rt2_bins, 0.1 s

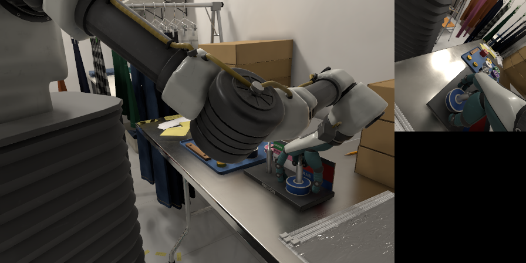R 373 -451 37, 0 0 -100, 18 98 0, 67, tips 15 6 124, 24 87 126, 6 87 125, -10 40 64, -21 39 58. Base. Camera -223 -610 384, 75 57 -34, 59 -81 -6

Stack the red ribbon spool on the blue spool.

0 128 128 141 128 128 128 77 128 128 128 128 128 128 128 128 128 128 128 128 128 128 128 128 128 128
